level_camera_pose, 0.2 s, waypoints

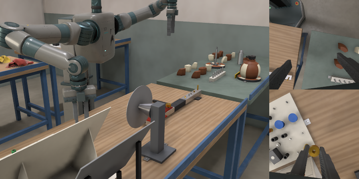R -228 532 1055, 0 100 0, 94 1 33, 29. L 257 278 2000, 0 100 0, 31 0 95, 128. Base. Camera 648, 0 33 94, 100 1 0
R443633514500600500594501533029 L564570750500600500531500595128 B500500500

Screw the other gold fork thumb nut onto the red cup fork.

R458633526500600500583501555000
